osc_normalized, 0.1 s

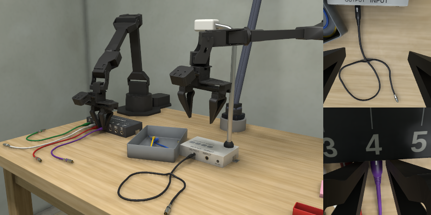R 386 -332 24, 4 0 -100, -6 100 0, 18. L 400 120 154, 0 -5 -100, -2 100 -5, 66. Camera 1057 577 378, -72 -65 -24, -67 74 0

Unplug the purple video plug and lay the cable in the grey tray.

[0.000, 0.000, 0.000, 0.000, 0.000, 0.000, 0.81, 0.000, 0.000, 0.000, 0.000, 0.000, 0.000, -1.00]
